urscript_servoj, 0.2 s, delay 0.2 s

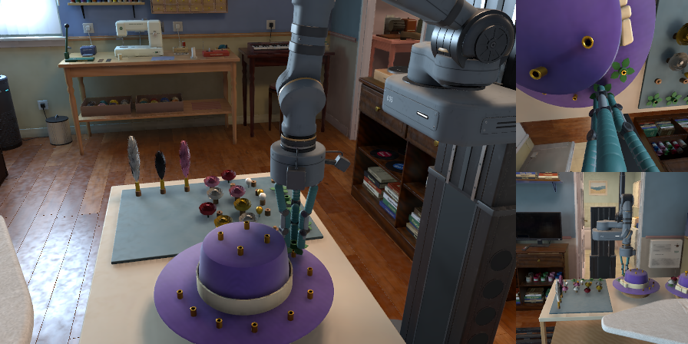R joints -70 72 53 122 -2 6 -44, 422 133 864, 0 0 -100, 65 -76 0, 18. Torso joints 864. Camera 652 831 1336, -20 -89 -41, -98 22 0
servoj([-1.2166, 1.2601, 0.9181, 2.1246, -0.0390, 0.1132, -0.7708])
rq_move(220)
set_torso([0.864])

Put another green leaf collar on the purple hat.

servoj([-1.2151, 1.2554, 0.9709, 2.1031, -0.0326, 0.0781, -0.7727])
rq_move(233)
